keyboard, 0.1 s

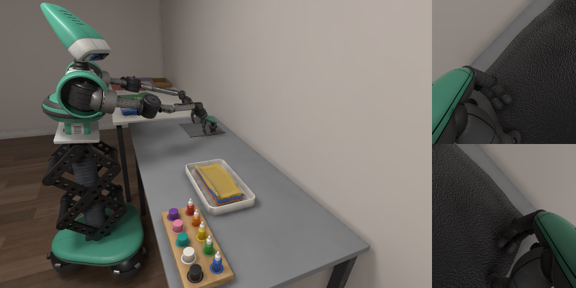R -19 608 1473, 2 100 0, 80 -2 60, 37, tips 15 21 124, 24 73 125, 6 73 125, -10 40 66, -21 39 59. L -106 608 1666, 2 100 0, -98 2 -21, 37, tips 15 -20 124, 24 -72 126, 7 -72 125, -10 -40 66, -22 -39 59. Base. Camera 1446, 2 43 90, 100 -5 0

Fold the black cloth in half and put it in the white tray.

R> f1 L> f1
